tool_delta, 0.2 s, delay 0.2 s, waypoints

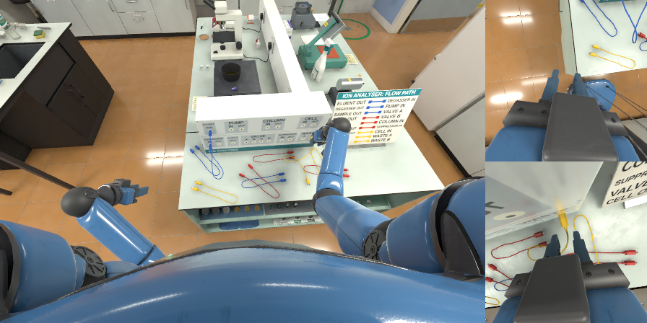R 371 754 547, -3 94 34, 100 4 -3, 28. L -385 643 251, 11 87 48, 98 0 -22, 30. Base. Camera 1670, 0 87 50, 100 0 0

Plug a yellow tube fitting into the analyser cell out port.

R480497490498493532500 L500500500500500501500 B500500500
